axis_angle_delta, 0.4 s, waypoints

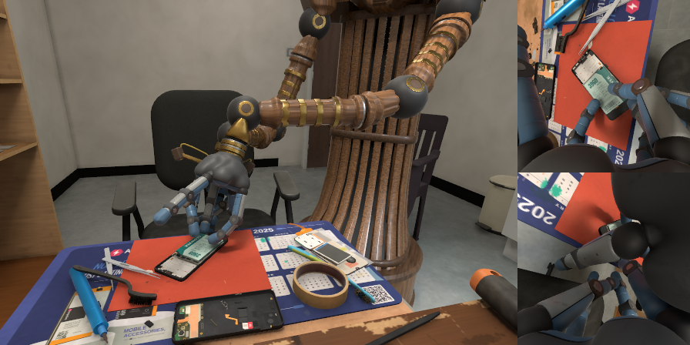R 810 -191 657, 68 26 -68, 46 -88 12, 0, tips 0 27 161, 31 5 189, -1 36 190, -32 4 190. L 881 -141 690, 52 -2 -85, 6 -100 6, 28, tips 0 24 178, 145 0 158, 0 -24 178, -140 0 163. Camera 1276 241 1006, -81 -50 -31, -53 85 1

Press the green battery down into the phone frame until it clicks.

right position: 0.0 0.0 -0.4; rotation: -0.39 0.92 -0.03 0.9; thumb: 0.0 0.1 -0.1; index: -1.0 -0.2 -0.3; middle: 0.0 -0.3 0.0; ring: 0.1 0.0 0.0
left position: 0.4 0.1 -0.9; rotation: -0.12 -0.92 0.37 0.8; gripper: 3.2; thumb: 0.0 0.2 0.1; index: 0.3 0.0 -0.2; middle: 0.0 -0.2 0.2; ring: -0.5 0.0 -0.4
